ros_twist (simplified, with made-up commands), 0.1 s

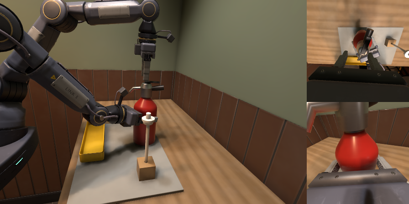R 591 242 127, 74 62 -26, 64 -77 0, 93. L 577 251 292, -3 5 -100, 15 -99 -5, 60. Base. Camera 597 -402 412, 3 94 -33, 100 -1 6

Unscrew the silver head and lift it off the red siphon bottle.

right_twist: {linear: {x: 0.000, y: 0.000, z: 0.000}, angular: {x: 0.00, y: 0.00, z: 0.00}}
right_gripper: {position: 0.082}
left_twist: {linear: {x: -0.048, y: 0.072, z: -0.003}, angular: {x: 0.30, y: 0.18, z: 0.00}}
left_gripper: {position: 0.020}
cmd_vel: {linear: {x: 0.000, y: 0.000}, angular: {z: 0.00}}
